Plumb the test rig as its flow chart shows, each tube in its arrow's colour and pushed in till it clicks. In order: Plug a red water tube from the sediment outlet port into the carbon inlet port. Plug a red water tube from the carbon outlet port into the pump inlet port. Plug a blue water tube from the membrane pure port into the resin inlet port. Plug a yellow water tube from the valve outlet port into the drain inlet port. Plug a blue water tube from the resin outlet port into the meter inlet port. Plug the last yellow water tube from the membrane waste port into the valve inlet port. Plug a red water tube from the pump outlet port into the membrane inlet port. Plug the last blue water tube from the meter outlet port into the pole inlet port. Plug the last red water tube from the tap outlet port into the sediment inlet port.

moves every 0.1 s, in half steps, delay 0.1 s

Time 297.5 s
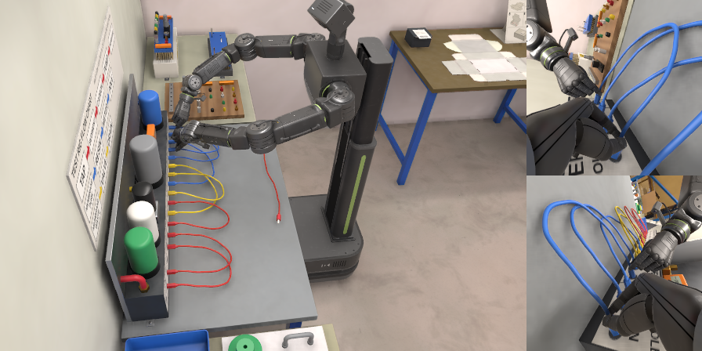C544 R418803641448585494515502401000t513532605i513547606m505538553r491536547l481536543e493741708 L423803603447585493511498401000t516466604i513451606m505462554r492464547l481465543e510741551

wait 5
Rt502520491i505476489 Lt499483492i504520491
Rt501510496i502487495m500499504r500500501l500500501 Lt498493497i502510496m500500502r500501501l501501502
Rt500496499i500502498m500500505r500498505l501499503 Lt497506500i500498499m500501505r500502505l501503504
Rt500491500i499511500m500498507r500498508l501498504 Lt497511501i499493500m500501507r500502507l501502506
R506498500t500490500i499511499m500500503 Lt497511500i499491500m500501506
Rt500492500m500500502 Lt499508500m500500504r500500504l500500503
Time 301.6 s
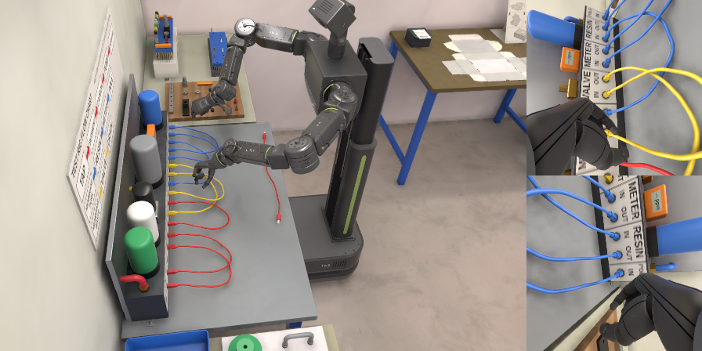C544 R441797654474583550412502452011t512522604i513557605m505536562r491534555l482534549e492724708 L454797546470583453583498445012t513478604i513444605m505463562r492466555l482467550e541728514

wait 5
R501498503 L501498503
hold
hold
hold
hold
B497503500
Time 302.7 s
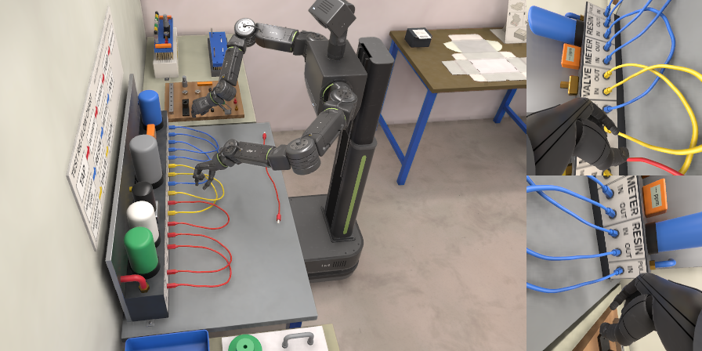C544 R441797654476583551411502455011t512522604i513557605m505536562r491534555l482534549e492724707 L455797545470583452584499446012t513478604i513444605m505463562r492466555l482467550e542728513

B491509500
L504498500 B483515500
B476521500
B469527500
B464533500
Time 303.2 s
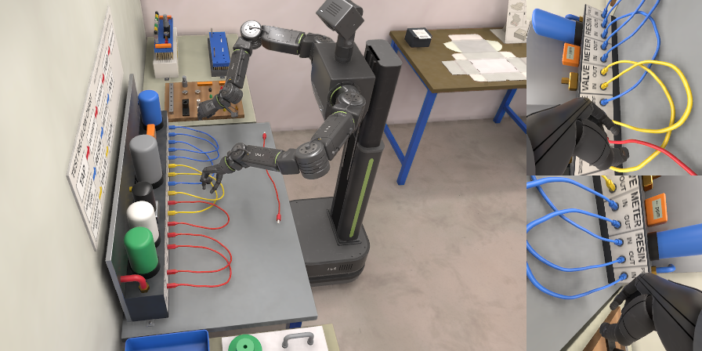C544 R450797648476583551411502455011t512522604i513557605m505536562r491534555l482534549e499724703 L464797540470583452584499446012t513478604i513444605m505463562r492466555l482467550e550728508

B459537501
B456540501
B453543500
R502498501 B451545500
B450545500
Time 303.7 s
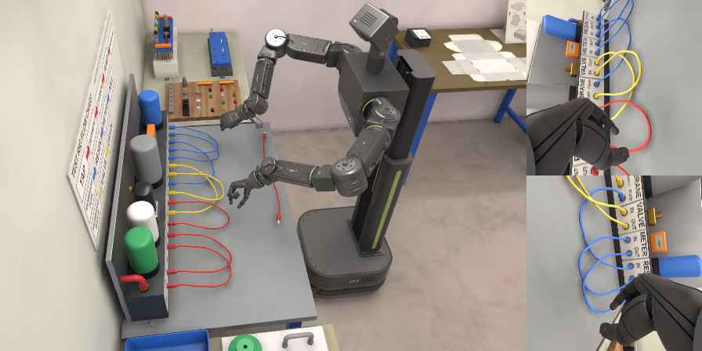C544 R477797630476583551411502455011t512522604i513557605m505536562r491534555l482534549e525724685 L491797521470583452584499446012t513478604i513444605m505463562r492466555l482467550e575728491

B450545500
B452544500
B454542501
B458538501
B462534500
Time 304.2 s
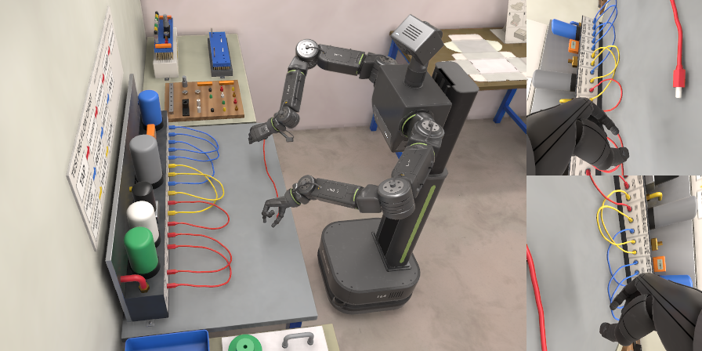C544 R507797609475582551411502454011t512522604i513557605m505536562r491534555l482534549e555724665 L521797501470583452584499446012t513478604i513444605m505463562r492466555l482467550e605728471

B467529500
B473524500
B480518500
B487512500
B494506500
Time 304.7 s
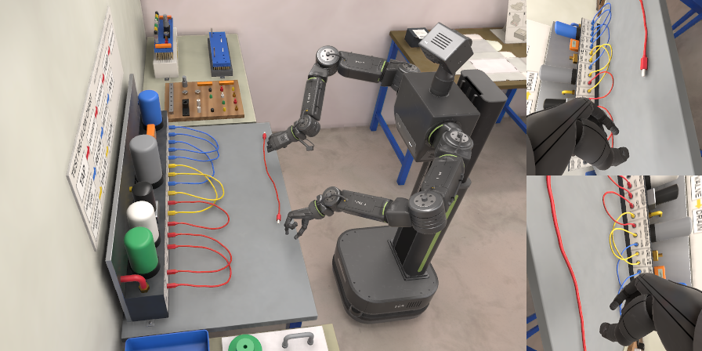C544 R524796598475582551411501454011t512522604i513557605m505536562r491534555l482534549e573724652 L538797489470583452584499446012t513478604i513444605m505463562r492466555l482467550e624728459

hold
hold
hold
hold
hold
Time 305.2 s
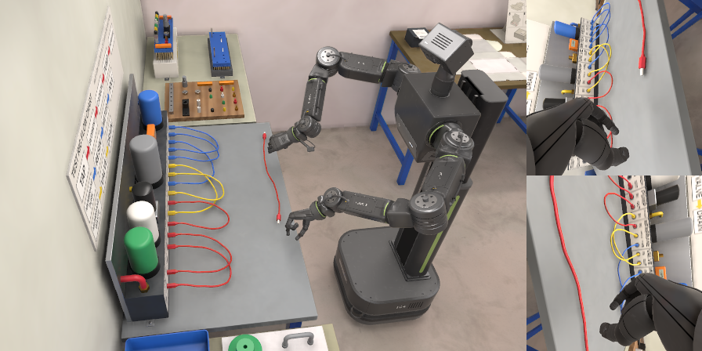C544 R524797598476583551411502454011t512522604i513557605m505536562r491534555l482534549e575724651 L538797489470583452584499446012t513478604i513444605m505463562r492466555l482467550e626728457

hold
hold
hold
R499500513500502500500 L499498513500498500500
R496500526500506500500 L496498526500494500500
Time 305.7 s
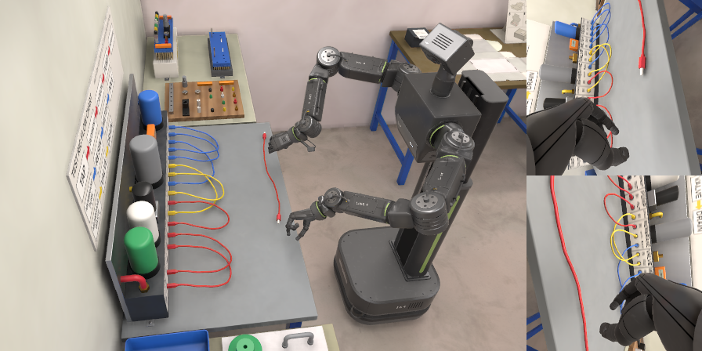C544 R524797598475583551411502454011t512522604i513557605m505536562r491534555l482534549e575724651 L538797489470583452584499446012t513478604i513444605m505463562r492466555l482467550e626728457

R489500554500512500500 L489500554499488502500
R483502579499518502500 L483500579499484502500
R476502602499522502500e519498549 L476500602499478502500
R473504616501524503500 L474502617497474501500e408514577
R471508620501526503500 L472508623497474501500e404518593
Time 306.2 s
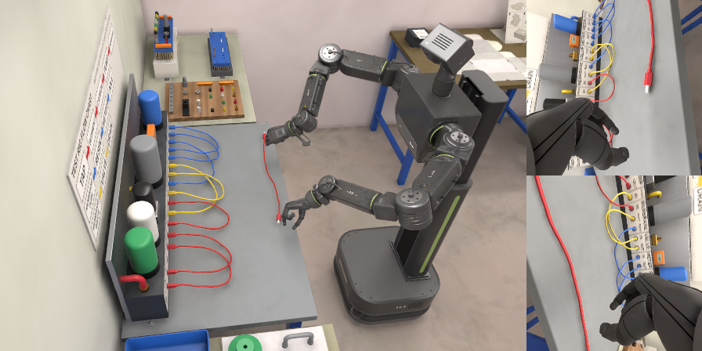C544 R521797612481583553407501464011t512522604i513557605m505536562r491534555l482534549e578724658 L535797503475582449589499455012t513478604i513444605m505463562r492466555l482467550e617731463

R473516621502526501500 L475514621499474502500e409524603
R477524611500524500500 L476522613499476502500e421528604
R479528599502522501500 L479526599499478502500
R485524574501518503500 L485524574500484500500
R491518550501512503500 L491518550500488500500
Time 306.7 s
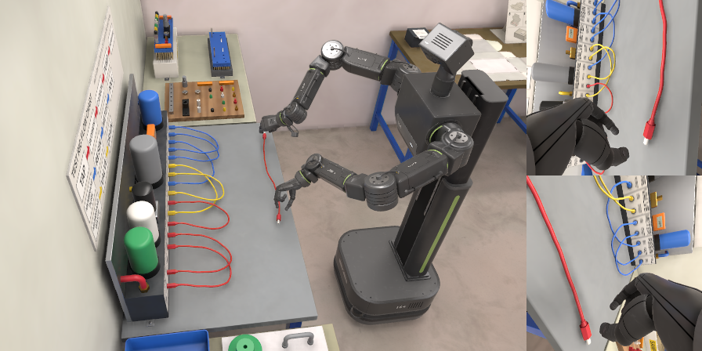C544 R515802636490582556402501481011t512522604i513557605m505536562r491534555l482534549e582726667 L530801526484582444596499472012t513478604i513444605m505463562r492466555l482467550e599735484

R496508526 L496510526
hold
hold
hold
hold
hold
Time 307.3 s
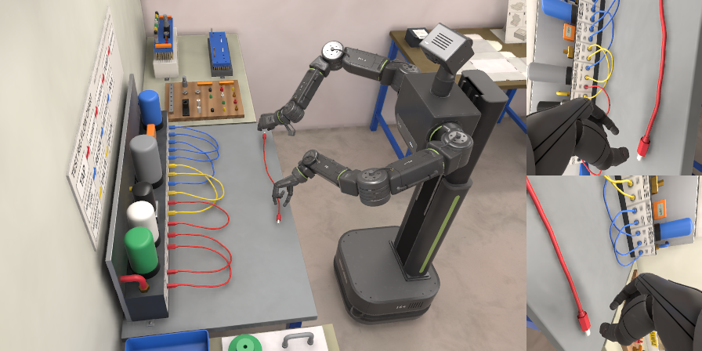C544 R514804641491582557401500485011t512522604i513557605m505536562r491534555l482534549e584727669 L528804531487582444597499476012t513478604i513444605m505463562r492466555l482467550e596738491

R501498496 L501498496
hold
L501498496
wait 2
R503510499 L503510499
R503524499 L503524499
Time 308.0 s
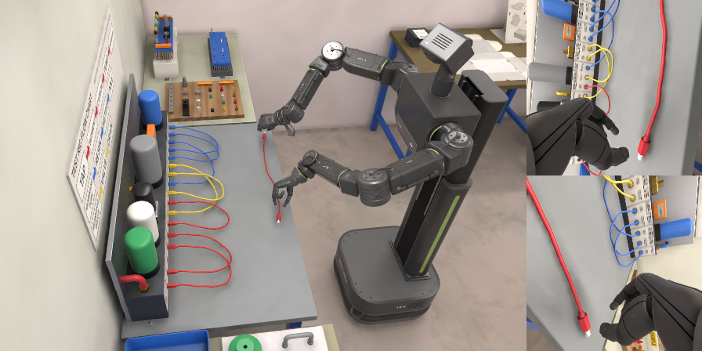C544 R514804640491582557401500485011t512522604i513557605m505536562r491534555l482534549e583727669 L528803531487582444597499476012t513478604i513444605m505463562r492466555l482467550e596738491

R503542497 L503542499501502503500
R503552497 L503554499
R503552499 L503554499
R504546500 L503546499
R504532500 L503532499
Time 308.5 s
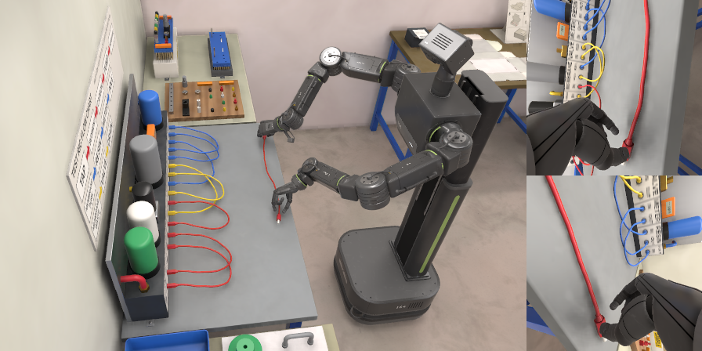C544 R514813640491582557401500485011t512522604i513557605m505536562r491534555l482534549e582732667 L528813531486582444597500475012t513478604i513444605m505463562r492466555l482467550e596743492

R503520499e491508484 L503522499
R503510499e494502489
Le499498504
hold
Rt501505499i500496499l501499501
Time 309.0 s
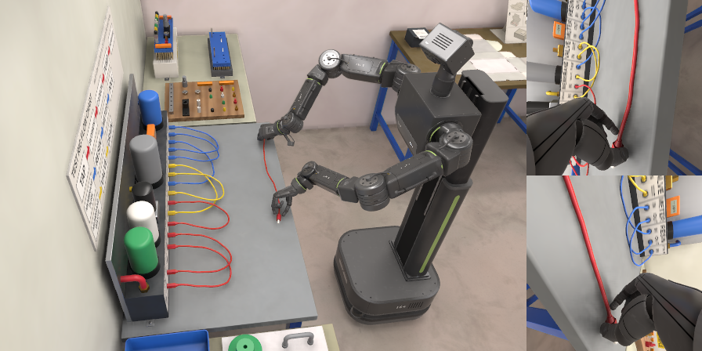C544 R515817640491582557401500485011t512523604i513557605m505536562r491534555l482534549e581734665 L528816531485582444597501475012t512478604i513444605m505463562r492466555l482467550e596746493

Rt501509498i501492498m500500497r500500498l501500499 Lt501500500
Rl501500498
Rt501507499i501494499r500500497 Lt501495500i501505500
Rt501504499i501496499m500500497l500500498 Li500505500
Rt501504499r500500498l500500498
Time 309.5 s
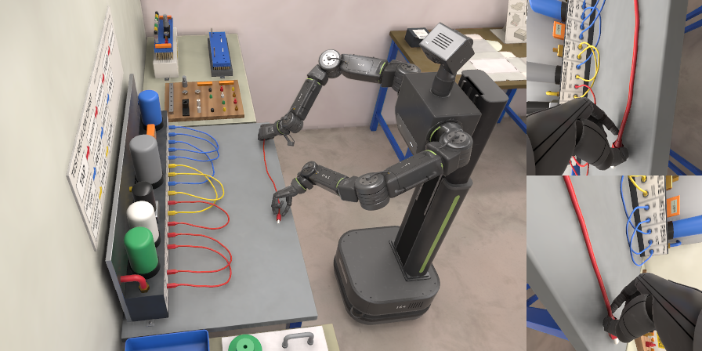C544 R515817640491582557401500485000t513531603i514550603m505536559r491534553l482533547e581734665 L528816531485582444597501475010t512476604i513445606m505463562r492466555l482467550e596746493

Rm500500497r500500498 Lt501495500i501506500
Ri500497499m500500497r500500498l500500498 Li501506500
Ri500497500r500500498 Lt500496500i501507500
Rm500500497r500500498l500501498 Lt500496500i501508499
Rr500501498 Lt500496500i501509499
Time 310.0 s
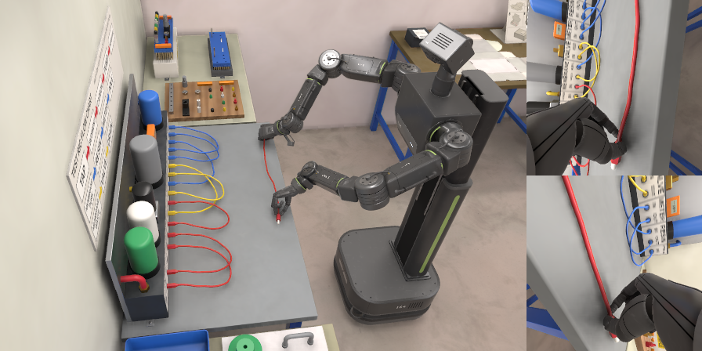C544 R515817640491582557401500485000t513531603i514549603m506536555r492534550l482534545e581734665 L528816531485582444597501475002t513470605i513449607m505463562r492466555l482467550e596746493

Rt501506498i501494498m500501498r500501498 Lt500495500
Rt501504499i501496499l500501499 Lt501495498i502510497
Lt501485495i503519493m500500498r500500498l500500498
Rr500501499 Lt503478490i505526488m500500497
Rt501507498i501494498 Lt502477490i504527488r500500497l501500498
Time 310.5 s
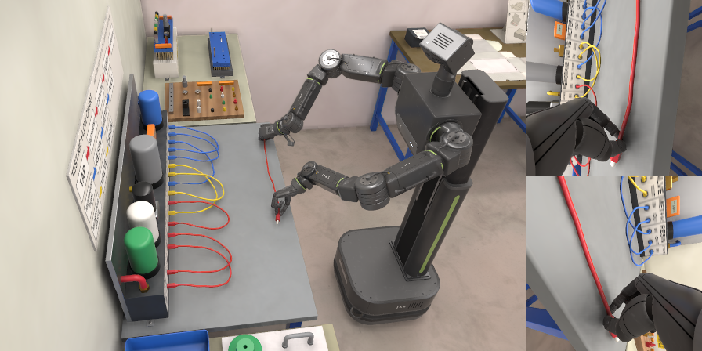C544 R515817640491582557401500485000t513531603i514548604m506537553r492535548l482535543e581734665 L528816531485582444597501475000t513468605i517454607m505463561r492466554l482467549e596746493

Rt500505499i500496499 Lm500500497l501500498
Rt500506498i500495498r500501499 Li503525488m500500497r499500498
Rt501508498i501493498 Lr499500498l500500498
R502496501t501510497i501490497 L503498499m500500497r500500498l500500498
R503490499t501505499i501495499 L502492501
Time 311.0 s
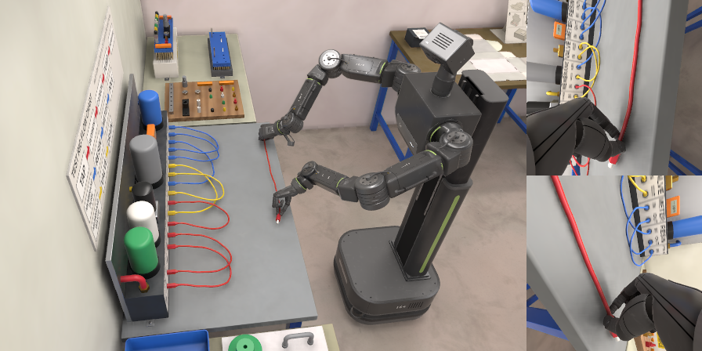C544 R515817640491582557401500485000t513532603i514548604m506537553r492536547l482535543e581734665 L528816531485582444597501475000t512469605i514455606m505463557r491466551l482467546e596746493

R502476494t501504499i501496499 L500478504m500500498r500500498l500500498
R503456488m500500501r500500501 L501458509t503479492i504521490m500500498r500500498
R504446484r500499501l501499501 L502448512t502486495i502515494m500500498l500499498
R505450487m500500502r500499502 L502452512t502488496i502513495m500499498r500499498
R504464489 L501464509
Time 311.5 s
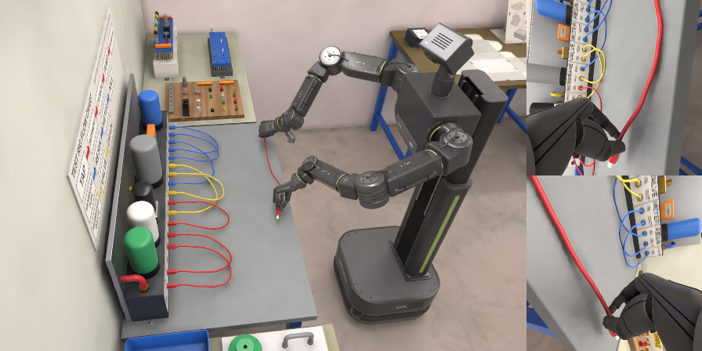C544 R515810638491582557401500485000t513532603i514548604m506537554r492536548l482535543e582731666 L528810533485582444597501475000t511468605i513454606m505463554r492466549l482467544e596743493

Rl500500501 L500480504l500499499
Lr500499499
hold
L503498499
hold
R503496499 L503496499
R503488493500498500500 L503488497500502500500
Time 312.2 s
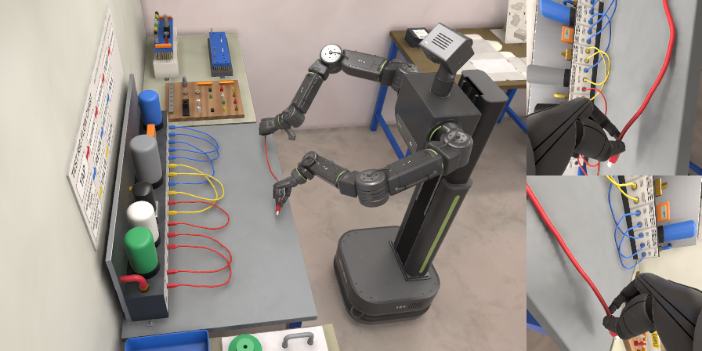C544 R515807637491582557401500485000t513532603i514548604m506537555r492535549l482534545e582729667 L528807533485582444597500475000t511468605i514454606m505462553r492464547l482465543e595741493

R504476484500494500500 L503476497500506500500e499478493
R507452471501486498500 L505454493501512498500
R511432457501478498500 L506434491499516497500
R513418441501472496500e501450498 L505418487500522496500
R514412428503466493500 L506412485499526493500
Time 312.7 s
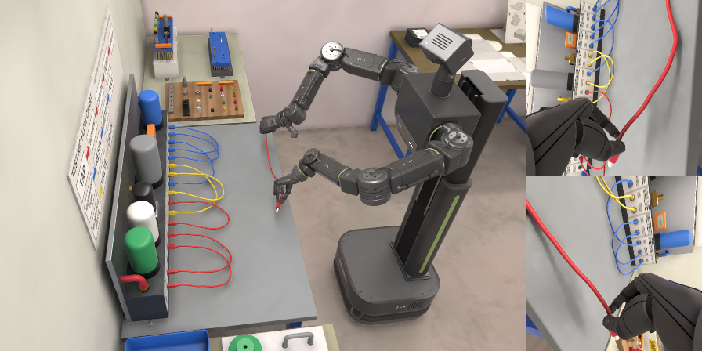C544 R515800633488582556402501478000t513532603i514548604m506537555r492535549l482534545e583726668 L528800533483582445595500470000t511468605i514454606m505462553r492464547l482465543e596736489

R515416420504462489500 L507416483496528488500
R514424417505460487500 L507424483494530487500r499499500
R515436415507460488500m500500501 L507436483495530485500
R515446415507458488500 L507446483495530485500
R517458414507458488500e485470462 L505458483494532487500e516464481
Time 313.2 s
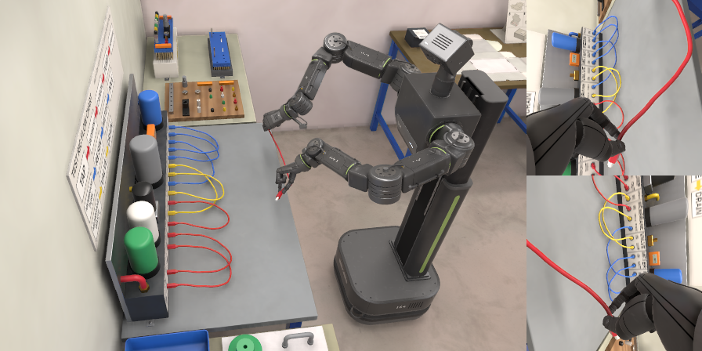C544 R518784617479581554412508453000t513532603i514548604m506537555r492535549l482534545e582716665 L529784530478582447587491451000t511468605i514454606m505462553r491464547l482465543e600725481

R516470412506458490500e485472457 L505470483494532489500
R516480412506458491500 L507480483495532491500
R517490410505456493500 L507490481497532492500
R517494410503456497500 L507494481499532493500
R518498412503456499500 L507498481500532496500
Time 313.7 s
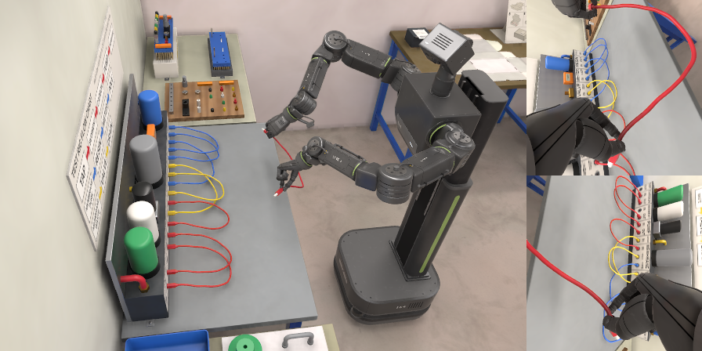C544 R520778598468581550432517429000t513532603i514548604m506537556r492535549l482534545e579711657 L530778526473582450572482433000t511468605i514454606m505462553r491464547l482465543e604719476

R518498412498456499500 L507498481501532498500
R517498414496456500500 L507498481504532501500
R517498416490456503500e490508472 L507498481507532503500
R517498416488456504500e491508475 L509498482511532504500
R516500418485458505500r500500501l500500501e492510477 L509500482514532503500
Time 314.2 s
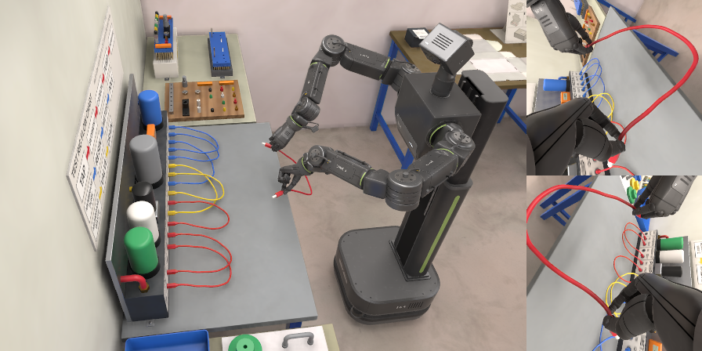C544 R523777579454581537458517411000t513532603i514548604m506537556r492535549l482534545e576712650 L530778522463583458554483417000t511468605i514454606m505462553r491464547l482465543e610720470

R517500421483458504500m500500501 L507500481516530504500
R515500426483462504500r500499502 L507500481516528504500
R514500434484464502500m500500502l501499501 L506500485515524506500
R509500450488472502500 L504500489511520504500
R507500466491480501500 L503500493509514504500
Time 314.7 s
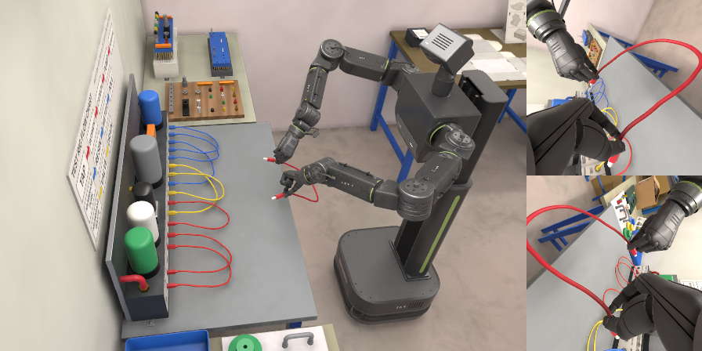C544 R525778561445582513486506401000t513532603i514548604m506537557r492534551l482534546e575714645 L531778519453585477535493406000t511468605i514454606m505462553r491464547l482465543e617722464

L503498497
R503498493m500500499 L503498499
Rr500501499l500501499
Rm500500498
R504500501499500502500r500501498
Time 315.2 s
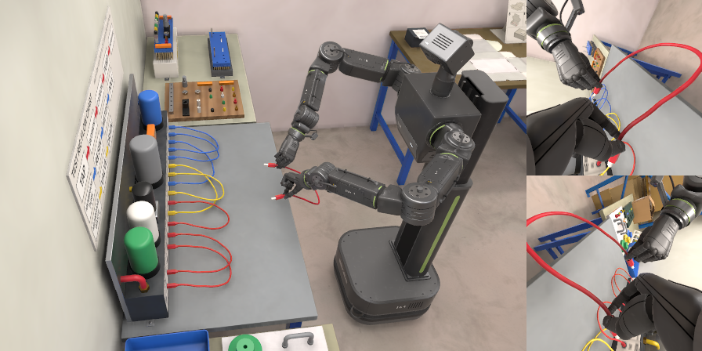C544 R526778556444582505495502400000t513532603i514548604m506537557r492534551l482534546e574715643 L532778518450585483529498404000t511468605i514454606m505462553r491464547l482465543e618724462

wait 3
R501498503
hold
hold
L504498506
hold
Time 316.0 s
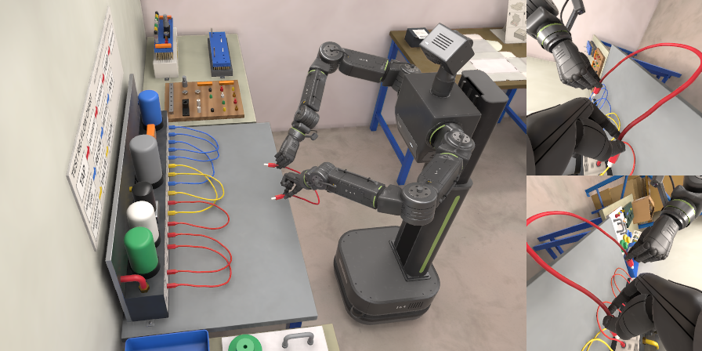C544 R526778556443582505495502400000t513532603i514548604m506537556r492535549l482534545e574715644 L531778518451585483529498404000t511468605i514454606m505462553r491464547l482465543e618724462

hold
hold
hold
B502502500
B506506500
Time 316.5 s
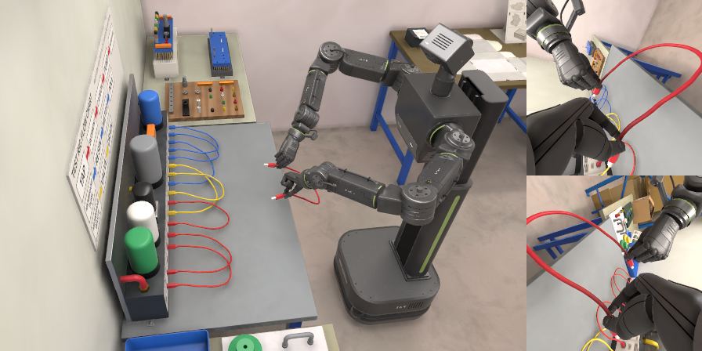C544 R526778556443582505495502400000t513532603i514548604m506537556r492535549l482534545e574715644 L532778518450585483529498404000t511468605i514454606m505462553r491464547l482465543e618724462

B512513500
B519520500
B526526500
B532532500
B536537500
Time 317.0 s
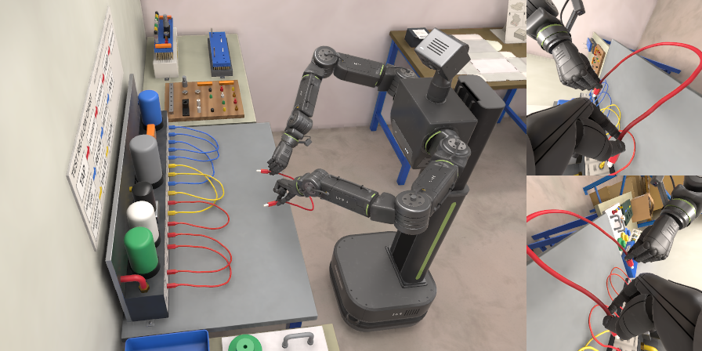C544 R518778545443582504495502400000t513532603i514548604m506537556r492535549l482534545e567715634 L524778508450585483529498404000t511468605i514454606m505462553r491464547l482465543e611724453

B540541500
B543544501
B545547501
B547548500
B548549500
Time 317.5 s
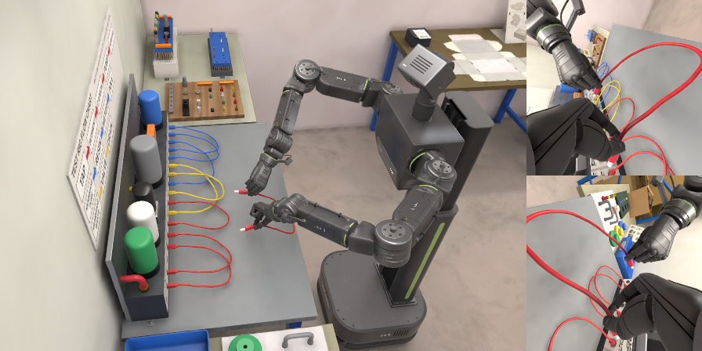C544 R498778517443582504495502400000t513532603i514548604m506537556r492535549l482534545e548715608 L504778480451585483529498404000t511468605i514454606m505462553r491464547l482465543e593724427

B547548500
B546547500
B544544500
B540541501
B536537501
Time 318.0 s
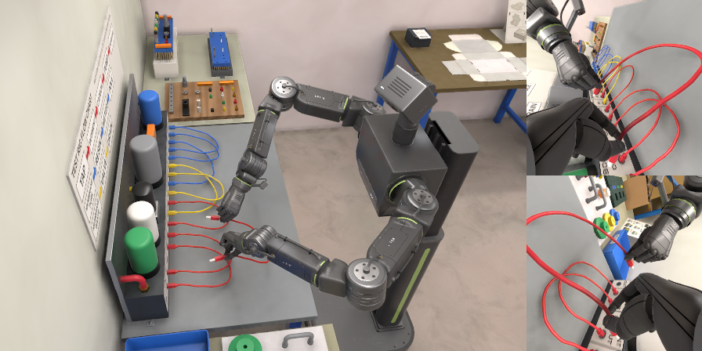C544 R477778488443582505495502400000t513532603i514548604m506537556r492535549l482534545e527715579 L483778450451585483529498404000t511468605i514454606m505462553r491464547l482465543e572724397

B531532500
B526526500
B520520500
B513514500
B506507500
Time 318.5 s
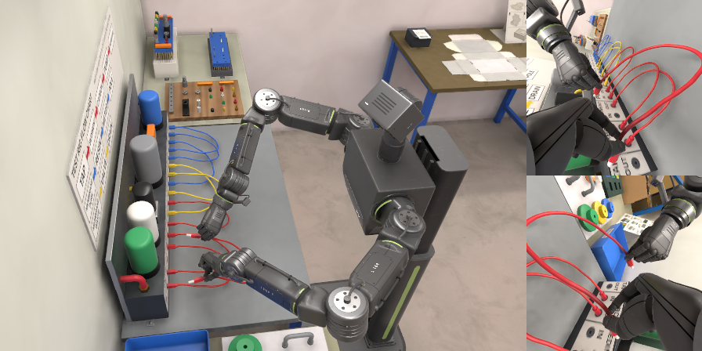C544 R465778471443582505495502400000t513532603i514548604m506537556r492535549l482534545e513715560 L471778433451585483529498404000t511468605i514454606m505462553r491464547l482465543e558724379

hold
hold
hold
hold
hold
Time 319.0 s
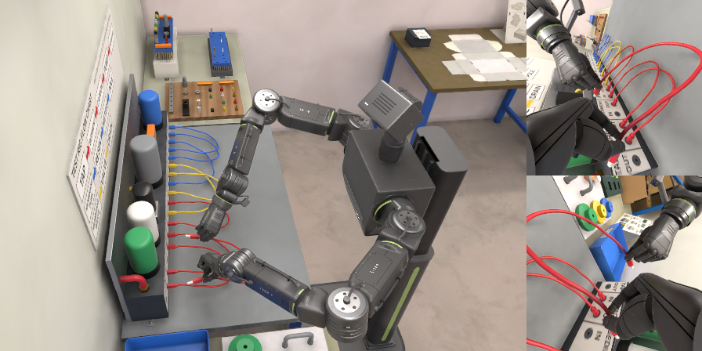C544 R464778470443582504495502400000t513532603i514548604m506537556r492535549l482534545e512715558 L470778433450585483529498404000t511468605i514454606m505462553r491464547l482465543e557724377

hold
hold
hold
hold
hold
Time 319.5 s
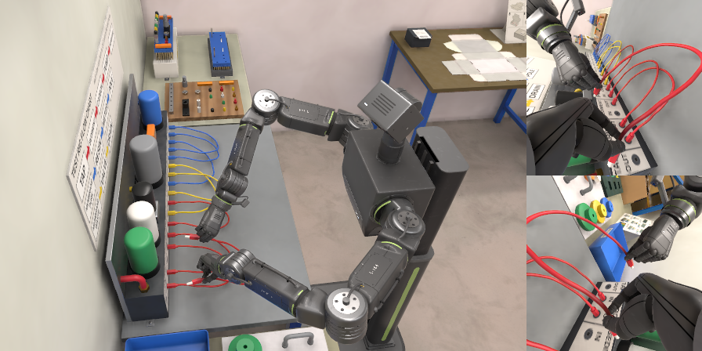C544 R464778470443582504495502400000t513532603i514548604m506537556r492535549l482534545e512715558 L470778433451585483529498404000t511468605i514454606m505462553r491464547l482465543e557724377

hold
hold
hold
R499510502500498500500 L497508501500502500500
R493524501500494500500 L491522501500506500500
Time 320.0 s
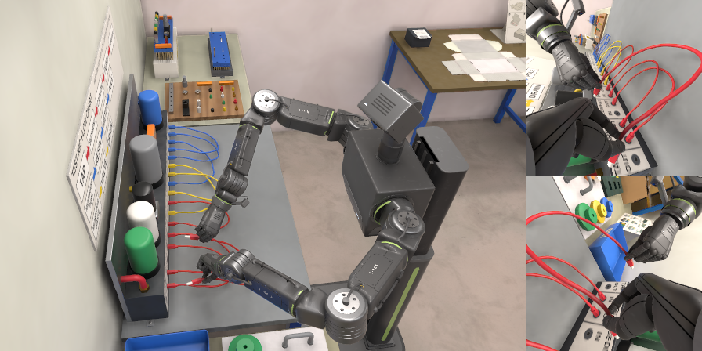C544 R464778470443582504495502400000t513532603i514548604m506537556r492535549l482534545e512715558 L470778433451585483529498404000t511468605i514454606m505462553r491464547l482465543e557724377

R480548501501488498500 L480546501501514498500
R471568501499484497500 L470566499501520496500
R464582503499480497500 L464582498501524496500
R462588502499478497500e490558466 L460590497501524496500t502486495i502516494
R461582501500480500500 L462584498501522496500t502484495i503518493
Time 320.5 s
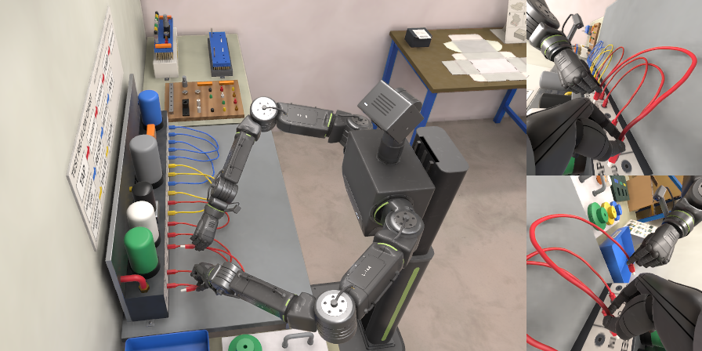C544 R459791470445583499506502400000t513532603i514548604m506537556r492535549l482534545e511720555 L464790432451587490517498402000t511468605i514454606m505462553r491464547l482465543e553732380

R463572500500482500500 L464572498501520498500t503482493i504520491
R468550500m500500501r500500501 L468550498500514500500t503480492i504522490
R474528500498492499500 L471528497500508500500t504478491i505524489
R481512499l500499501 L479512498t503481492i504523490l500499500
R489504500m500500501r500499501 L487502499t502487495i502516494
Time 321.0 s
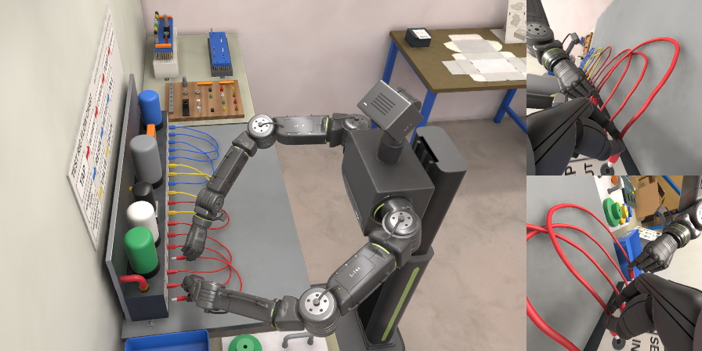C544 R451803469446584493516502401000t513532603i514548604m506537556r492535550l482534545e511735550 L457803432452588496506499400000t512468605i514454606m505462553r491464547l482465543e546744389

R496500500 Lt502489496i502514495
L498498499
Rr500500499
Rm500500499l500501499
Rr499501499
hold
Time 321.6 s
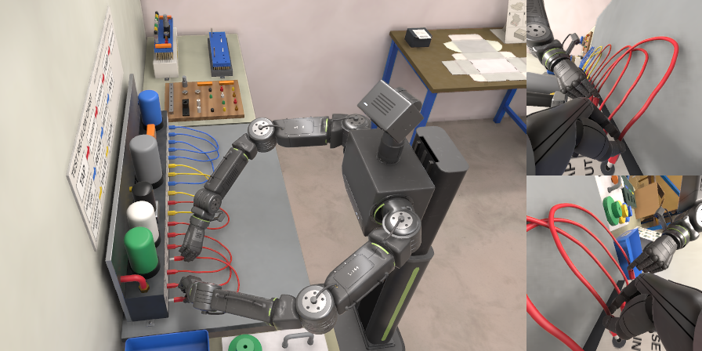C544 R450803469446584492516502401000t513532603i514548604m506537556r492535550l482534545e511738549 L455803431452588496506499400000t511469605i513454606m505462553r491464547l481464542e544745391

Rm500500499
Rr500500499
R505498504
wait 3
R499496502 L501496503
R494496500 L497496501
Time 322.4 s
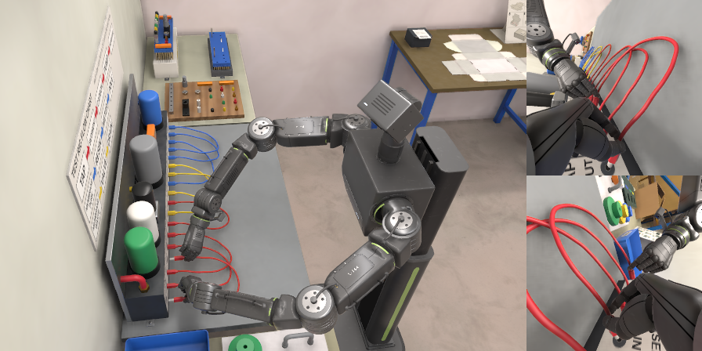C544 R450803469446584492516502401000t513532603i514548604m506537556r491535549l482534545e511737550 L455803431452588496506499400000t511469605i513454606m505462553r491464547l481464542e544745391

R492496499 L493496501
R490496498 L491496501
R490496498 L489498500
R490498498 L489498500
hold
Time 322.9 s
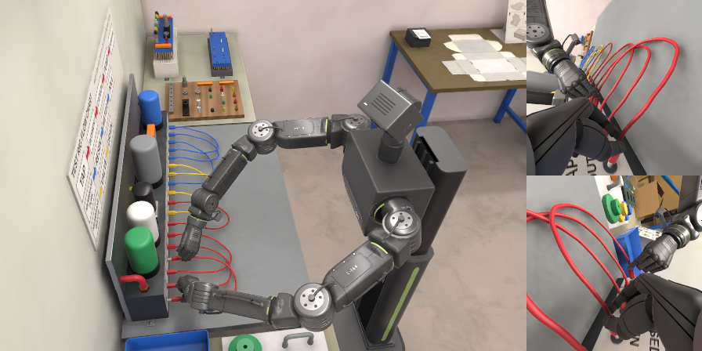C544 R447803469446584493516502401000t513532603i514548604m506537556r491535549l482534545e511739548 L453803431452588496506499400000t511469605i513454606m505462553r491464547l481464542e543745393

hold
Rt500505499i500495499 Lt502487496i502515495
Lt502485495i503517494
Rm500500501r500500501 Lt503483494i504519492
Lt503480492i504521491
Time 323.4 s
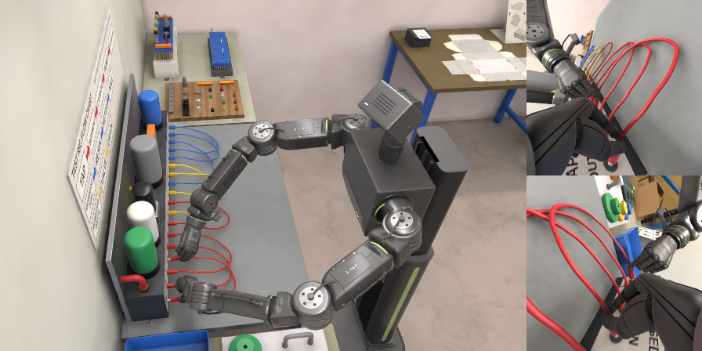C544 R447803469446584492516502401000t513532604i514548605m506537556r491535549l482534545e511740547 L452803431452588496506499400000t511469605i514455606m505462553r491464547l481464542e543745394

R496498500t500506498i501495498l501499501 L496498500t503477490i504523489
R487500501m500500501r500500501 L487500499t504477490i505524488
R480502501r500500501 L482502497
R480504501m500499501r500500501l500500501 L480502496t503477490
R482502501i500494498 L482502497t503479492i504523490
